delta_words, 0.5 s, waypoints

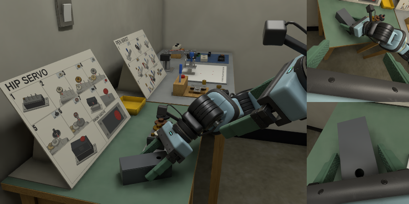R -17 417 562, -73 66 -18, -25 -1 97, 78. L 156 181 398, -44 65 62, 63 -27 73, 110. Base. Camera 447, 0 38 92, 100 0 0

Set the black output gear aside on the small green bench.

R right 2 up 30 away 12 cw 1 close 1 L right 0
